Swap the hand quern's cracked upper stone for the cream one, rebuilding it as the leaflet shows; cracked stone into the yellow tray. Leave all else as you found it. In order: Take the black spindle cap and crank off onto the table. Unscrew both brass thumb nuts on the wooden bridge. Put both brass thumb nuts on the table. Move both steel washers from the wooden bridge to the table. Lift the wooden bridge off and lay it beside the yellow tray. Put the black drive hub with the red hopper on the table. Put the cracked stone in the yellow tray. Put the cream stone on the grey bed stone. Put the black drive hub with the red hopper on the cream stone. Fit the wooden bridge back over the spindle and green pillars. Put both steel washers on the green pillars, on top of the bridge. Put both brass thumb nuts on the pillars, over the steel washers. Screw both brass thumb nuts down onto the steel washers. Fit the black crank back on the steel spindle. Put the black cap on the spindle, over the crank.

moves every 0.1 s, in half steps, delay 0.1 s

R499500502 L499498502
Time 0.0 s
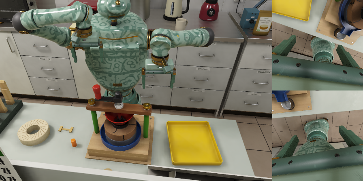C538 R446621464500600500400500498110e377582479 L524639436500600501400500499110e578599480

R499496502 L499496502
R501488503e501490503 L499488502e498484506
R501478504e502480507 L501478503e496468511
R501470504e501470511 L501468504498500499500e495458515
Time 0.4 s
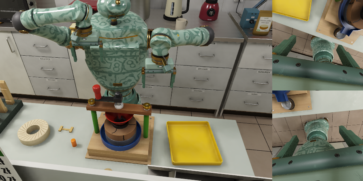C538 R447619464500600500400500498110e377581480 L524637436500600501400500499110e578598481

R499464504498500499500e502464513 L499462504e493454515
R499454502e503456516 L499452502e490448516
R499446504e505452516 L499446502e490444516
R499446502e507450517 L499446502e490444516
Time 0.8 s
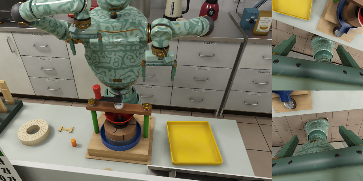C538 R446609464500600500400500498110e378570484 L524627436500600500400500499110e576584485

R499450502e505452516 L499450502e491448514
R500456500e506454515 L499456502e492452512
R500458500e504456514 L500458500e492454512
R499460502e504458512 L500460500e492458510
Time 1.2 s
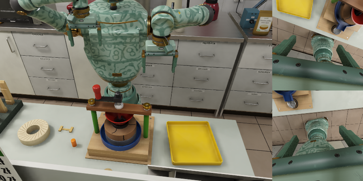C538 R446599464500600500400500498110e379560487 L524617436500600500400500499110e574574487

R499458502e504458512 L499458502e492458510
R500460500e505458510 L499458502e494458511
R500458500e505456510 L499456502e492456510
R499458502e505456510 L500458500e493456508
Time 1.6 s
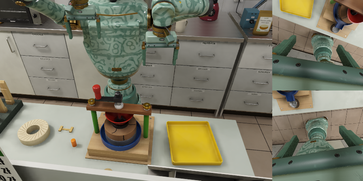C538 R446590464500600500400500498110e380551489 L524608436500600500400500499110e572564489

R499456502e504454512 L500458500e493454508
R500454500e504454512 L500454500e493454508
R500456500e505456510 L499456502e493456508
R499458502e505458510 L499458502e493458508
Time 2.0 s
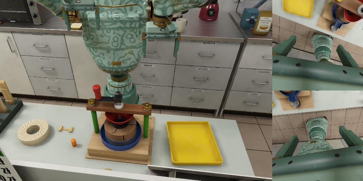C538 R447581464500600499400500498110e380542492 L524599436500600500400500499110e570555491

R499464502e504462508 L500464500e496462507
R500462500e504460508 L500462500e494460506
R500458500e506458508 L500458500e494458506
R499458502e506458508 L500458500e494458506
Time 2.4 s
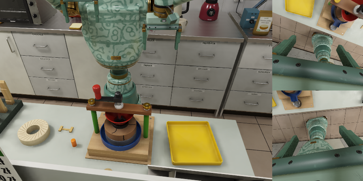C538 R446573464500600500400500498110e381533494 L524590436501600500400501499110e568546492

R499460502e504460506 L499460502e494460504
R500460500e504458506 L500458500e494460504
R500460500e506456506 L500458500e494460504
R500460500e506458506 L500460500e494460504
